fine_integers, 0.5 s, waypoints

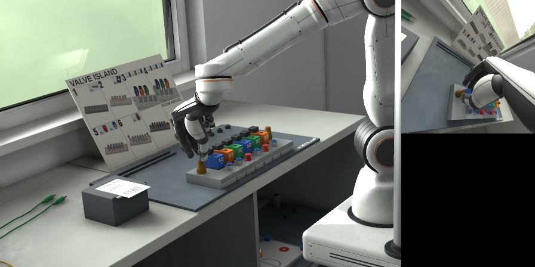R 508 148 96, 6 -26 -96, 93 -33 14, 24, tips 22 44 176, 34 89 177, 8 89 178, -14 57 94, -30 55 84. Base. Camera -564 1422 656, 61 -74 -29, -78 -62 -8
50835,14844,9612,23749,16405,-1536,2398,2188,4371,17635,3396,8856,17746,842,8941,17778,-1424,5659,9408,-3014,5545,8445,0,0,0

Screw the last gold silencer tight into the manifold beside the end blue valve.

50613,14525,9537,17965,23702,-1782,2435,2180,4384,17634,3393,8914,17745,840,8985,17770,-1431,5668,9404,-3004,5600,8383,-8,4,6
